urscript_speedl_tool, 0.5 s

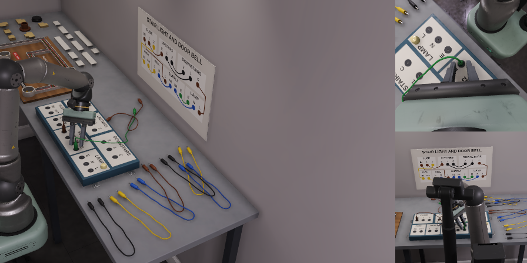R -351 1109 1388, -5 84 -53, -99 0 10, 25. Base. Camera 1168, 5 59 80, 100 -9 0

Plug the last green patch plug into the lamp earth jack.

speedl(in_tool([0.018, -0.013, -0.126, 0.01, -0.27, -0.04]), a=5)
rq_move(197)
set_base([0.000, 0.000, 0.000])
